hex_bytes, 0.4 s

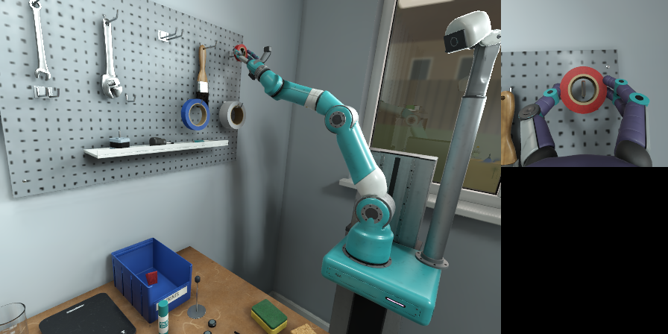R -46 -199 1100, -60 -58 56, 68 0 73, 53, tips 0 -36 122, 10 31 123, -10 32 123. Camera 623, 2 23 97, 100 -7 0

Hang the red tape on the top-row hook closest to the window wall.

6EC7F4846800800800A2C800800800800800800800800800
